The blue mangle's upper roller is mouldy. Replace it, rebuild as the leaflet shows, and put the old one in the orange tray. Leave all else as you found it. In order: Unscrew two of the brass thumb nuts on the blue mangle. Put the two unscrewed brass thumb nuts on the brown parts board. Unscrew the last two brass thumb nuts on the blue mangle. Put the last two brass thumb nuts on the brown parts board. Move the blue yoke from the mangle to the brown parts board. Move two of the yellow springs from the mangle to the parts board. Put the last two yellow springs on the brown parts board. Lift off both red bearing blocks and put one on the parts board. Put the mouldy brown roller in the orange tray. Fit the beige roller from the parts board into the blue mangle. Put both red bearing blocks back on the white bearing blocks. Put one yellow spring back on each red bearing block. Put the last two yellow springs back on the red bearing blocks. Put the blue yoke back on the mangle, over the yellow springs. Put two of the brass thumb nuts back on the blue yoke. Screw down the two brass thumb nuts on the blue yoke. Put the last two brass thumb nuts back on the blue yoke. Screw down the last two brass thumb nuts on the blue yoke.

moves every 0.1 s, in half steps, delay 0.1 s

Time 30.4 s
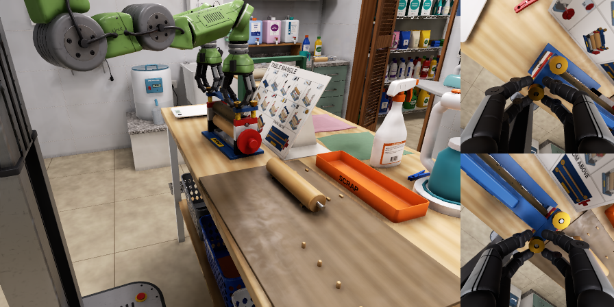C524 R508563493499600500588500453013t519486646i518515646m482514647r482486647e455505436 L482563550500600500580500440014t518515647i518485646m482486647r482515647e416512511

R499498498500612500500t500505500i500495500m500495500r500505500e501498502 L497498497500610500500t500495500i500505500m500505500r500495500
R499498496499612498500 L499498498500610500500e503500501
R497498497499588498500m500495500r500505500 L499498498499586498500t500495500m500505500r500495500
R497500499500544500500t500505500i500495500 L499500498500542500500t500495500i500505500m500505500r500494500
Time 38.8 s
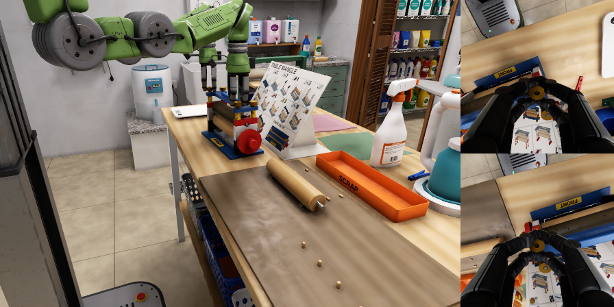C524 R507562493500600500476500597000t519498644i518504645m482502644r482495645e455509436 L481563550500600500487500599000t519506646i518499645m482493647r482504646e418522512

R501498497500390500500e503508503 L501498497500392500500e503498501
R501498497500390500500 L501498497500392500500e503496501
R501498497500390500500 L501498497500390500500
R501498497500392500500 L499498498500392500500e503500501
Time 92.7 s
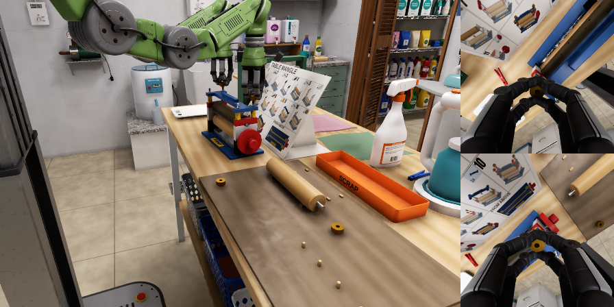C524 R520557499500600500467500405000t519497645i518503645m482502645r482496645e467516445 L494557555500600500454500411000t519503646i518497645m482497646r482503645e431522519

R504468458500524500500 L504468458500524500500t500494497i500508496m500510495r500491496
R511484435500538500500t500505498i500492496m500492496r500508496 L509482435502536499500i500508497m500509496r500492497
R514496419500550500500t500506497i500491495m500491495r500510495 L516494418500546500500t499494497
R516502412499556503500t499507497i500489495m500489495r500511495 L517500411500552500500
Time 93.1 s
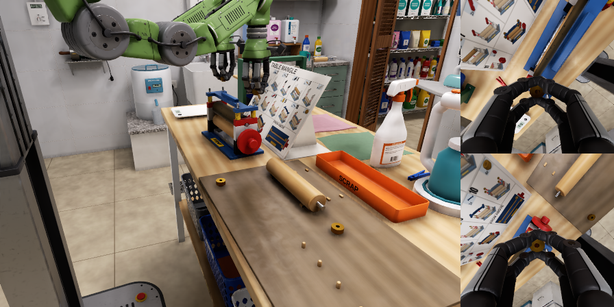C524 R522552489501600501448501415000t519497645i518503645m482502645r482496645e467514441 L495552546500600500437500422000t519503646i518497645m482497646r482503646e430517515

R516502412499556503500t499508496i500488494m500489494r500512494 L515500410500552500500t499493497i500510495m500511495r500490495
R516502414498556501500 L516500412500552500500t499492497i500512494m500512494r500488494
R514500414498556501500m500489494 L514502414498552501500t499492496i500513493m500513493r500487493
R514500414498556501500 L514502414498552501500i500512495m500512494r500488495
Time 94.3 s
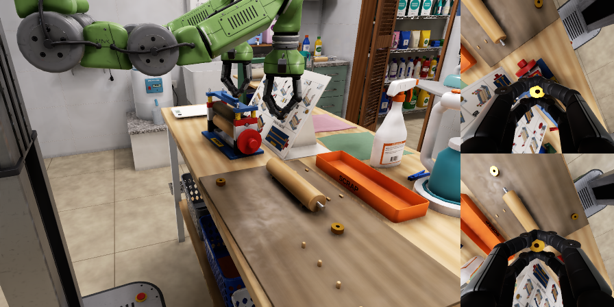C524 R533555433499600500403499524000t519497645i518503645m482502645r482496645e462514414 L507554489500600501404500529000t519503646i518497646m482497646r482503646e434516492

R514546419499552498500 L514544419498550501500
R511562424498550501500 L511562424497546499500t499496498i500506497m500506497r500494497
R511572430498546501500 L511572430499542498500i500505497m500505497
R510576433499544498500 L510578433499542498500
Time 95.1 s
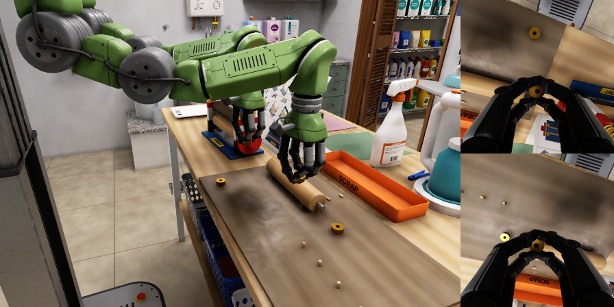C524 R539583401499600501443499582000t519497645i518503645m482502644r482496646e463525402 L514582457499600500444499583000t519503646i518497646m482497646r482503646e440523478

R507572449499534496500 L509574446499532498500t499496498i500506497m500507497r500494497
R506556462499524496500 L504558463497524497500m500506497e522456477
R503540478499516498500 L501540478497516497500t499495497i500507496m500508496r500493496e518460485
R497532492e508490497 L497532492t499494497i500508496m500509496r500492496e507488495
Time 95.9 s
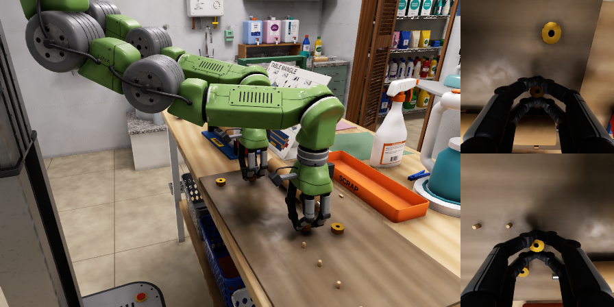C524 R542604390499600500465499594000t519497645i518503645m482501644r482496646e466528398 L516603445500600500465500594000t519503646i518497646m482497646r482503646e447517471

R498502501 Lt499497499i500505498m500505498r500495498
Rt499503498i500495497m500496497r500507496 L496498501t499501499i500500499m500500499r500500499
Rt499493500i500506500m500507501r500496499 Lt499509500i500491500m500492500r500509500
Rt499486501i500514502m500515502r500488501 Lt499514500i500486500m500486500r500514500
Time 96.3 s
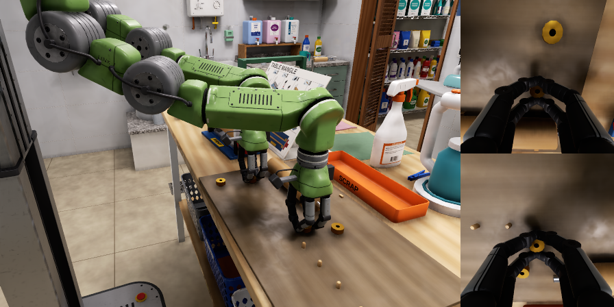C524 R542605390500600500465500594000t519497645i518503644m482502644r482496645e466529398 L516604445500600500465500594000t519504646i518497646m482496646r482503646e447518471

Rt499485502i500516503m500517503r500485502 Lt500514501i500485501m500485501r500515501
Rt500487501i500515502m500515502r500486502 Li500488501r500511501
Rt500496501i500506501m500506501r500494501 Lt500503500i500495500m500496500r500505500
Rm500501500r500499500 Li500499500m500499500r500501500
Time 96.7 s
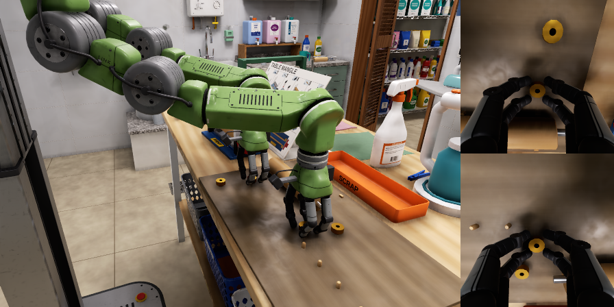C524 R542605390500600500465500594022t518481647i518518647m482518647r482482647e466529398 L516604445500600500465500594021t519518647i518482646m482482647r482518647e447518471

Rt500502500i500499500 Lt500499500
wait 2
Ri500499500
hold
R497494503 L497498503
hold
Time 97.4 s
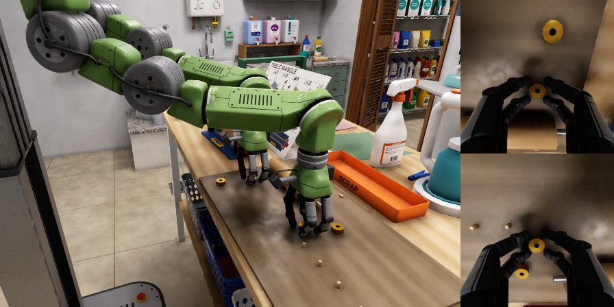C524 R542605390500600500465500594020t518482647i518518647m482518647r482482647e466529398 L516604445500600500465500594020t519518647i518482646m482482647r482518647e447518471

R497496503 L495498504
hold
hold
R496474501 L496476501
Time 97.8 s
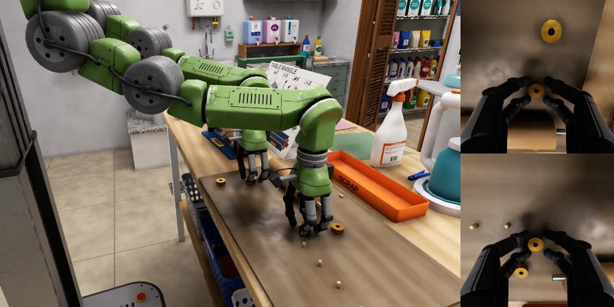C524 R542604391500600500465500594020t518482647i518518647m482518647r482482647e466529398 L516604446500600500465500594020t519518647i518482646m482482647r482518647e447518471

R496448501 L497452503t500503500i500497500m500497500r500503500
R498430505 L494440513t500504500i500496500m500496500r500504500
R494430513500496500500t500497500i500503500m500503500r500497500 L490438527
R485434541500486500500t500492500i500509500m500508500r500492500 L487432547r500502500
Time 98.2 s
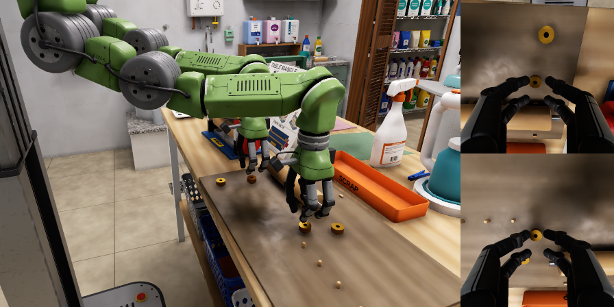C524 R542593391501600500465500594020t518482647i518518647m482518647r482482647e464526398 L516594447500600500465500594025t519521647i518479646m482479647r482521647e444518472

R475442574501474502500t500491500i500510500m500509500r500491500 L484424563
R469452593501468502500 L480420571501498502500
R469458600501466502500m500504500 L480420571
R468462600501464502500 L482422570
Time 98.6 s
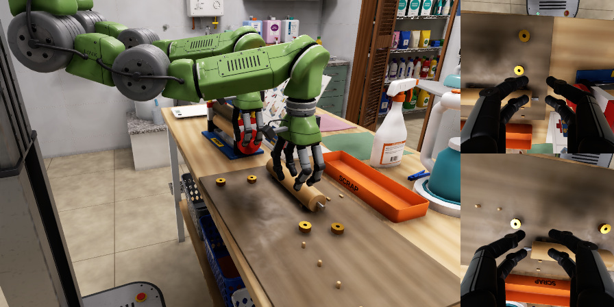C524 R537582407501600500448500585038t518473647i518527647m482527647r482473647e460524403 L513578460501600499465501593028t519522647i518478646m482478647r482522647e438518479

R468462602501464502500 L482420570
R468462600501464502500 L481422572
R468462600501464502500 L480426575501498502500
R466464603501466502500 L479440584
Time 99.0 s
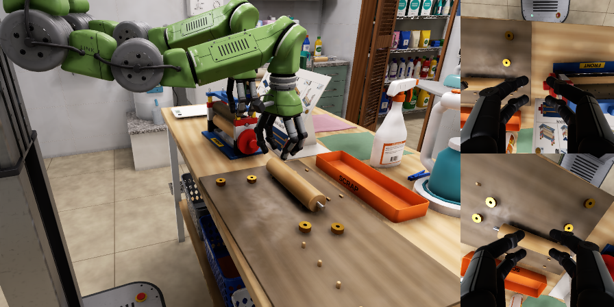C524 R530574428500600500427501569039t518473647i518528647m482528647r482473647e456521409 L509561475501600499464501593028t519522647i518478646m482478647r482522647e434514485

R468462602502466499500 L478454593503498501500
R468460602502464499500 L476468600
R468462600501464502500 L475478604501498502500
R468462600501464502500 L473480605501498502500
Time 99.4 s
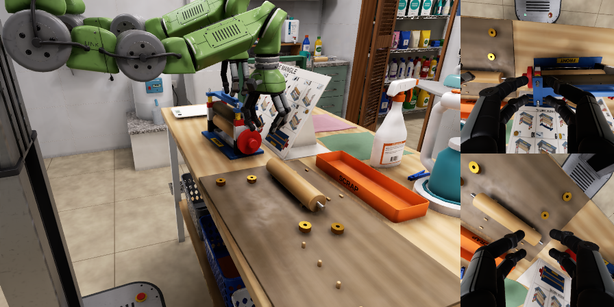C524 R524566450501600500412501547039t518473647i518528647m482528647r482472647e455517416 L505552495501600499463501593028t519522647i518478646m482478647r482522647e430509493

R469462598501466502500 L473480603503498501500
R467462599503466501500 L475480602503498501500
R467462599502466499500 L475482602
R467468599502464499500 L474480600501498502500
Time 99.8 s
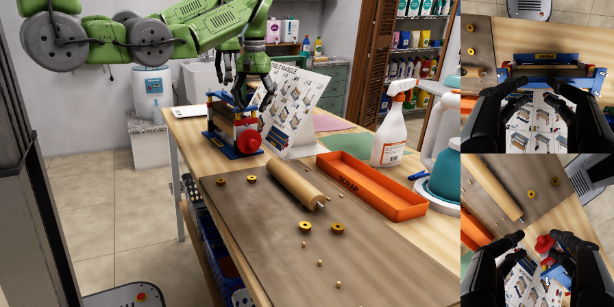C524 R517558471500600500403500523039t518473647i518528647m482528647r482472647e456512425 L499548517501600500462501592028t519522647i518478646m482478647r482522647e426507501

R468476600501464502500 L474480600
R466486603501464502500 L474480600502498499500
R467494605502464499500 L476480600502498499500
R466500603502462499500 L476478595
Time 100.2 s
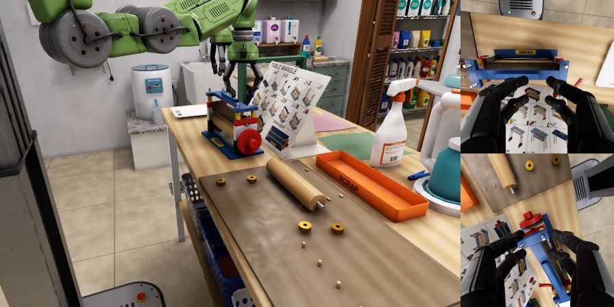C524 R510554494499600499400499496039t518473647i518528647m482528647r482472647e458507437 L494544539501600499460501592028t519522647i518478646m482478647r482522647e425503509

R468500600502462499500e508490565 L477480586503498501500
R468504596502464499500e505490564 L481486566e507478532
R470506589504468499500e504494537 L487490543502498499500e504484522
R478506569504476499500 L494490519
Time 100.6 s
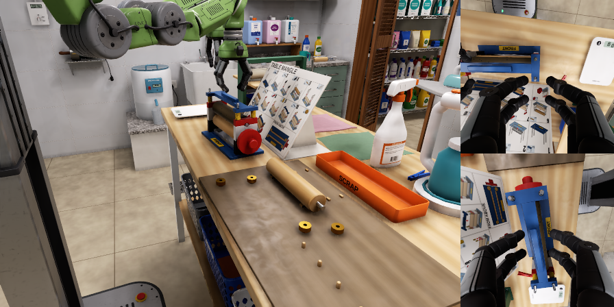C524 R503555516499600499405499469039t518473647i518528647m482528647r482472647e459504452 L490541556500600500459500591028t519522647i518478646m482478647r482522647e426499517

R486510543502484499500
R494504519502492499500
R498502501 L498500494
hold
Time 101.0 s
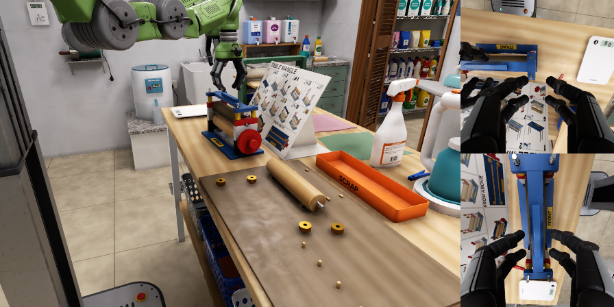C524 R500556525499600499409499459039t518473647i518528647m482528647r482472647e460501460 L489540558501600500459500591028t519522647i518478646m482478647r482522647e426498518

hold
hold
hold
R499500496 L499498496
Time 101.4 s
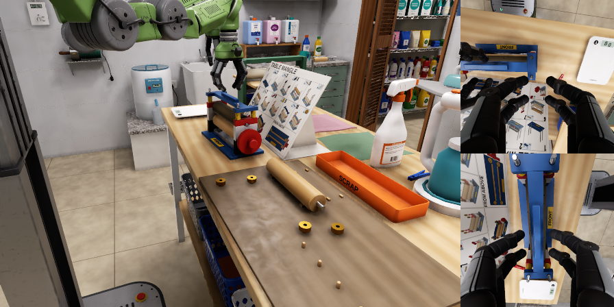C524 R501556525500600500409500459039t518473647i518528647m482528647r482472647e460501459 L489541558500600500459500591028t519522647i518478646m482478647r482522647e426498518

R500500494 L500498494
hold
hold
hold
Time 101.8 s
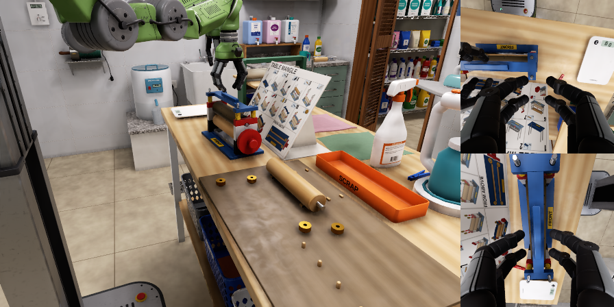C524 R501557524500600500409500459039t518473647i518528647m482528647r482472647e460502459 L490541558500600500459500591028t519522647i518478646m482478647r482522647e426498518

hold
R500516494
R499534492
R499538492
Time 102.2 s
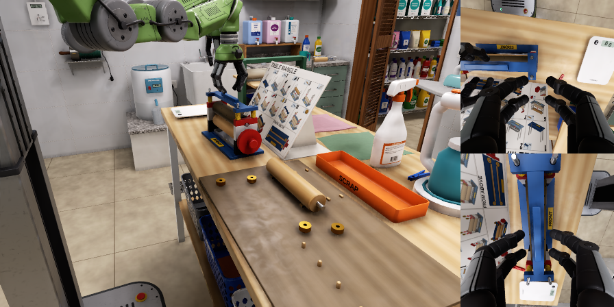C524 R501559524500600500409500459039t518473647i518528647m482528647r482472647e460502459 L490541558500600500459500591028t519522647i518478646m482478647r482522647e426498518

R500530494
R499524496
R499520496
R497510497
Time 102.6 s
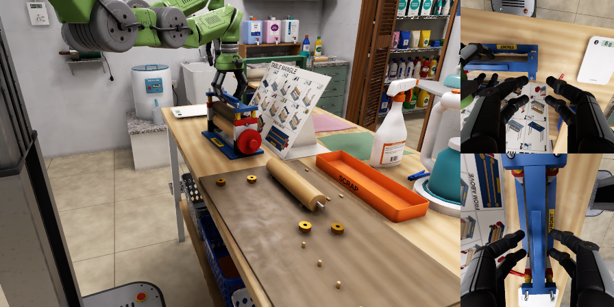C524 R501566523500600500409499459039t518473647i518528647m482528647r482472647e460506458 L490541558500600500459500591028t519522647i518478646m482478647r482522647e426498518

hold
hold
Rt500503500i500497500m500497500r500503500
Rt500505500i500495500m500495500r500505500
Rt500505500i500495500m500495500r500505500
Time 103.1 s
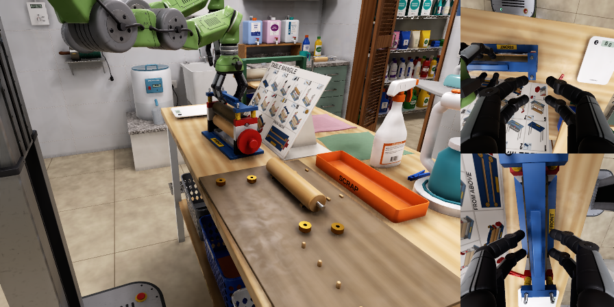C524 R501567523500600500409500459039t518473647i518528647m482528647r482473647e459507458 L490541558500600500459500591028t519522647i518478646m482478647r482522647e426498518

Rt500505500i500495500m500495500r500505500
Rt500505500i500494500m500495500r500505500
Rt500505500m500495500r500505500
Rt500499500i500494500m500495500r500505500
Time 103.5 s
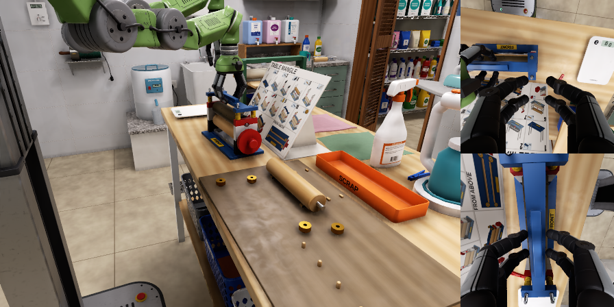C524 R501567523500600500409500459027t518479647i518522647m482522647r482478647e459507458 L490541558500600500459500591028t519522647i518478646m482478647r482522647e426498518

Rt500505498i500493498m500493498r500507498
Rt500514494i500481492m500481492r500519492
Rt500523490i500471485m500471486r500530485
R499496498t500524489i500469483m500469484r500532483
R499484498t500523490i500469484
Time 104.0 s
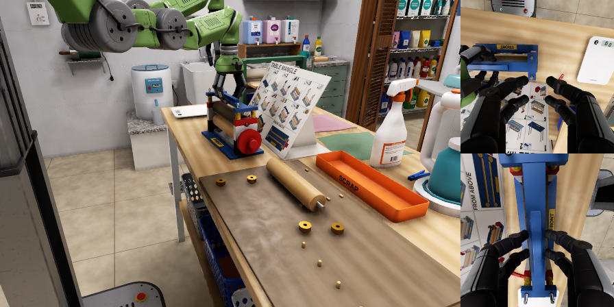C524 R501567523500600500409500459022t518480646i518519646m482519646r482481646e459507458 L490541558500600500459500591028t519522647i518478646m482478647r482522647e426498518

R499470496r500531485
R499458496
R497452497
R499452496
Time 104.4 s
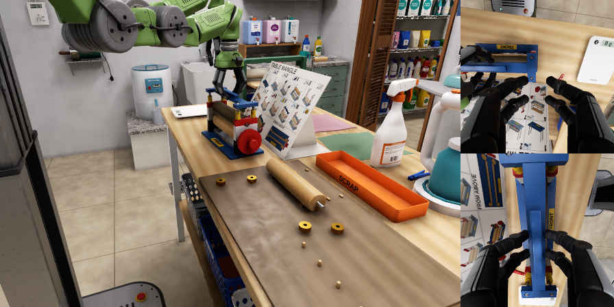C524 R501562524500600500409500459021t518481646i518519646m482519646r482481646e459505458 L490541558500600500459500591028t519522647i518478646m482478647r482522647e426498518

R500454494
R504460475
R507470453500502500500
R513486423500504500500
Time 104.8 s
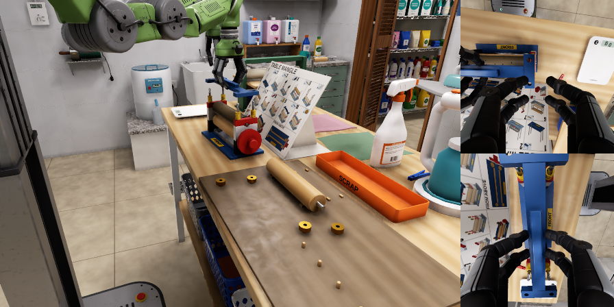C524 R501553522500600500409500459021t518481646i518519646m482519646r482481646e459501457 L490541558500600500459500591028t519522647i518478646m482478647r482522647e426498518

R519498402500506500500
R521504391500506500500
R521504391498506501500
R520504393498506501500
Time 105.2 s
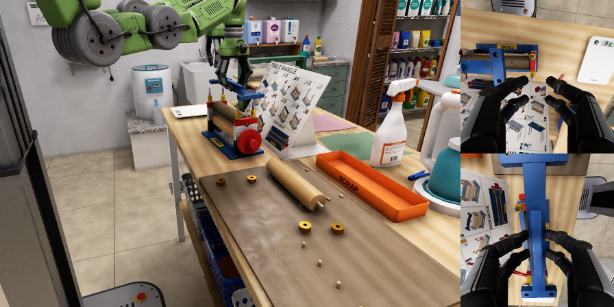C524 R505552504501600501407501462021t518481646i518519646m482519646r482481646e457506444 L490541558500600500459500591028t519522647i518478646m482478647r482522647e426498518

R520504395498506501500
R520504393498506501500
R520504393498506501500
R520506393499506503500
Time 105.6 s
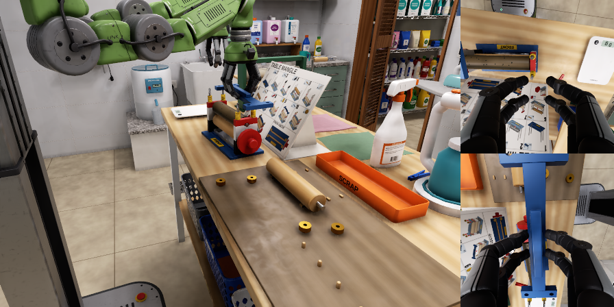C524 R510553481501600501406501467021t518481646i518519646m482519646r482481646e454511430 L490541558500600500459500591028t519522647i518478646m482478647r482522647e426498518

R522506393498506501500
R520510393498506501500
R520518395498506501500
R519528398498506501500
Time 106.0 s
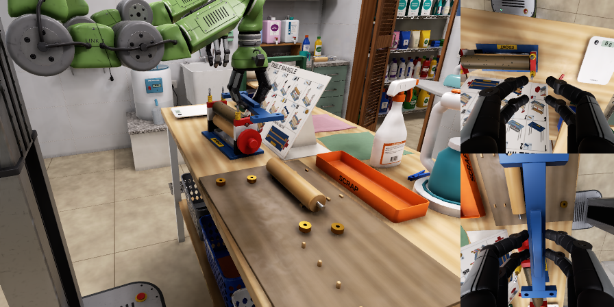C524 R515555459500600501404501471021t518481646i518519646m482519646r482481646e452514419 L490540557500600500459500591028t519522647i518478646m482478647r482522647e426498518

R519534402498506501500
R517538405500506500500
R517540405499506498500
R517538403497506499500
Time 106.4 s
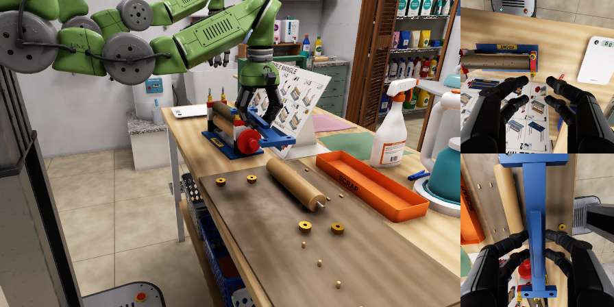C524 R520563438500600501403500475021t518481646i518519646m482519646r482481646e450519411 L490541557500600500459500591028t519522647i518478646m482478647r482522647e426498518

R515538404498506501500
R513538404499506498500
R509538406499506498500
R507538404499506498500
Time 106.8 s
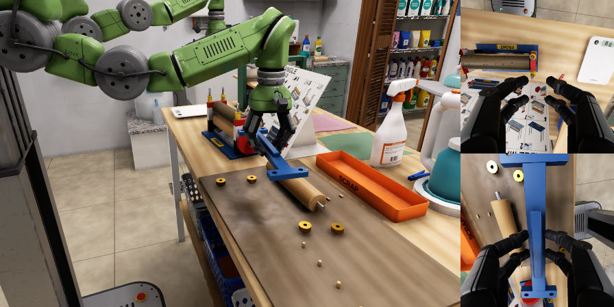C524 R524572417500600501402500479021t518481646i518519646m482519646r482481646e449525405 L490540557500600500459500591028t519522647i518478646m482478647r482522647e426498518

R504538403497506499500
R502538404497506499500
R502538402499506498500
R502536404499506498500
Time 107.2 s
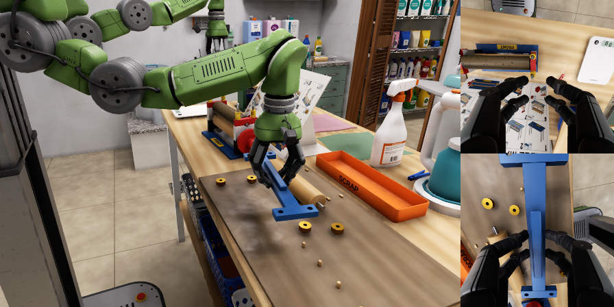C524 R525581397500600500401500484021t518481646i518518646m482519646r482481646e449530400 L490540557500600500459500591028t519522647i518478646m482478647r482522647e426498518

R502536404497506499500
R504536403497506499500
R505538405499506498500
R502536408499506498500
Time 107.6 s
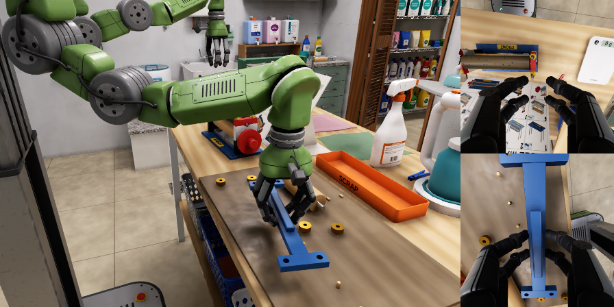C524 R526590376500600501401500488021t518481646i518518646m482519646r482481646e452533394 L490540557500600500459500591028t519522647i518478646m482478647r482522647e426498518

R502534416497504499500
R501526438497504499500
R501520460
R500520481
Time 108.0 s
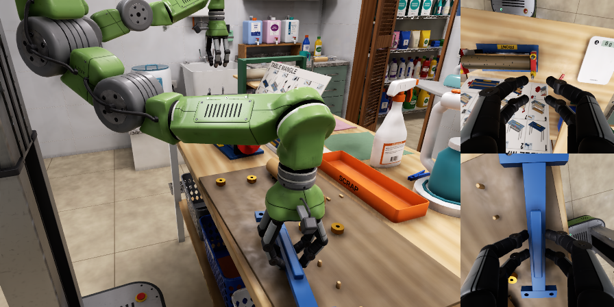C524 R527598358500600501400500492021t518481646i518519646m482519646r482481646e456534388 L490540557500600500459500591028t519522647i518478646m482478647r482522647e426498518

R499524496
R497520503
R499514503
R498506501
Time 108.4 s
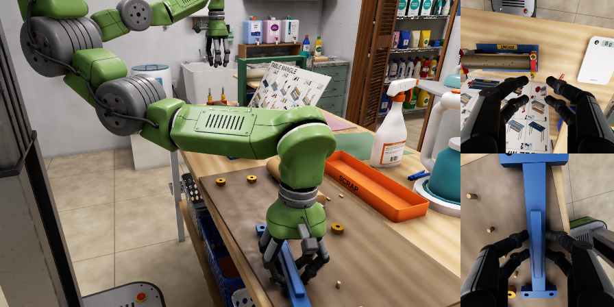C524 R528604356500600500400500492021t518481646i518519646m482519646r482481646e457535387 L490540557500600500459500591028t519522647i518478646m482478647r482522647e426498518

R496502501t500517494i500476490m500476490r500524490
Rt500506498i500491497m500492497r500509497
R496498501t500499500i500501500m500501500r500499500
Rt500499500m500501500r500499500
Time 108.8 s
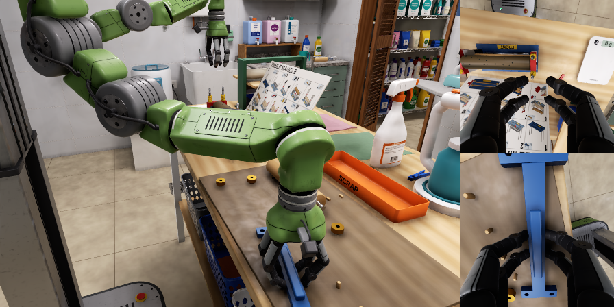C524 R528605356500600500400500492022t518480646i518519646m482519646r482481646e457536387 L490540557500600500459500591028t519522647i518478646m482478647r482522647e426498518

Rt500499500i500502500m500501500r500498500
Rt500498500i500502500m500502500r500498500
Rt500496500i500506500m500505500r500495500
Rt500495500i500507500m500506500r500494500
Rt500497500i500507500r500496500
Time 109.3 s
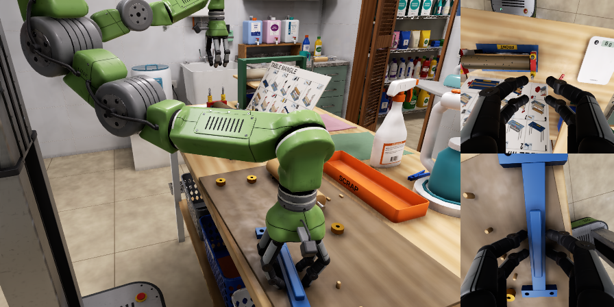C524 R528605356500600500400500492031t518476647i518523646m482523646r482477646e457536387 L490540557500600500459500591028t519522647i518478646m482478647r482522647e426498518

Ri500505500m500502500
hold
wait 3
R497500503i500500501
Ri500499501
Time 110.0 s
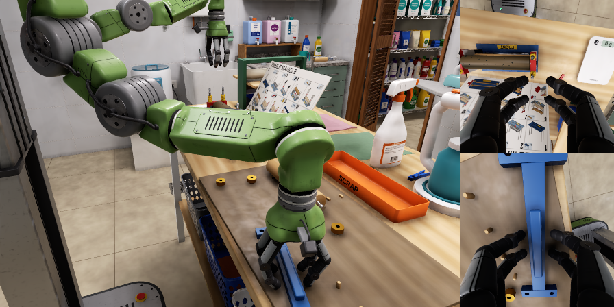C524 R528605356500600500400500492039t518474647i518529646m482526646r482474646e457536387 L490540557500600500459500591028t519522647i518478646m482478647r482522647e426498518

Rm500500501
hold
Ri500499500
R498498501
R498490501i500498500 L500500500
R498478501m500500499 L500502500500502500500
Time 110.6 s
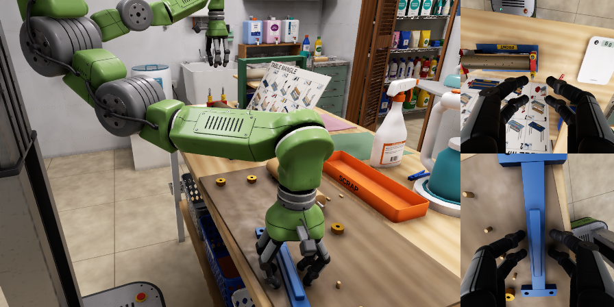C524 R527605356500600500400500492038t518474647i518528647m482526647r482474646e457536387 L490540557500600500459500591028t519522647i518478646m482478647r482522647e426498518

R498468501i500499500 L499504498500504500500
R497464503500502500500t500503500i500497500m500496500r500502500 L499506498500506500500
R497462520500506500500i500496499m500496499r500503499 L500506500500506500500
R498458543500514500500t500510497i500485495m500486496r500514496 L502506499500506500500
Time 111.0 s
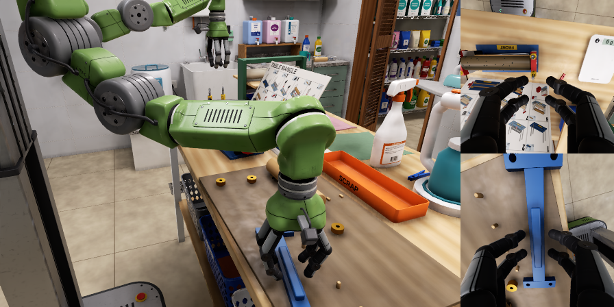C524 R527599356500600500400500493036t518474647i518526647m482526646r482474646e456534387 L490541557500600500461500592028t519522647i518478646m482478647r482522647e426498518

R497460571500522500500t500502500i500497500m500498500r500503500 L504510499500506500500
R496466592501530502500t500508498i500489497m500490497r500510498 L504510499500506500500
R496468603503534501500t500497501i500505502m500505502r500496502 L503510501500508500500
R497468605503534501500t500498501 L503510501499508498500
